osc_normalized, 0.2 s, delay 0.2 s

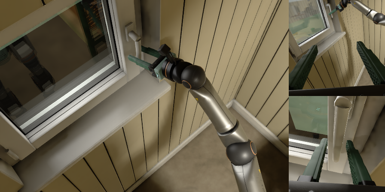R 728 -329 1416, 93 15 -35, 15 -99 -1, 38. L 269 259 1430, 56 -83 -7, -83 -55 -14, 80. Camera 234 21 2269, 37 -28 -88, -65 -76 -3

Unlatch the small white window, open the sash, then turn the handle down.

[0.003, -0.002, -0.005, 0.000, 0.000, 0.000, 0.05, 0.000, 0.000, 0.000, 0.000, 0.000, 0.000, -1.00]
